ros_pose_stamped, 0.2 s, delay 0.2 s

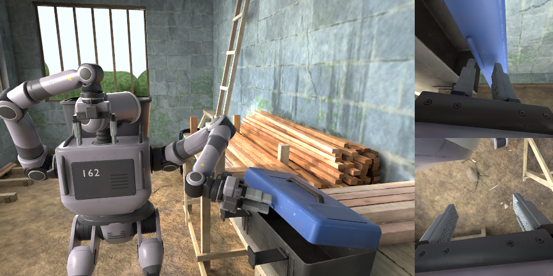R 279 10 336, 0 0 -100, 0 100 0, 94. L 534 485 191, 40 90 -20, 39 3 92, 30. Camera 1208 179 552, -95 20 -23, 20 98 0
right_pose: {position: {x: 0.2793, y: 0.0102, z: 0.3362}, orientation: {x: 0.000, y: -1.000, z: -0.001, w: 0.000}}
right_gripper: {position: 0.0940}
left_pose: {position: {x: 0.5341, y: 0.4853, z: 0.1906}, orientation: {x: 0.290, y: 0.718, z: 0.633, w: 0.020}}
left_gripper: {position: 0.0302}

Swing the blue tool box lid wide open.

right_pose: {position: {x: 0.2792, y: 0.0105, z: 0.3361}, orientation: {x: 0.000, y: -1.000, z: -0.001, w: 0.000}}
left_pose: {position: {x: 0.5287, y: 0.5296, z: 0.2734}, orientation: {x: 0.192, y: 0.705, z: 0.677, w: 0.088}}
left_gripper: {position: 0.0299}
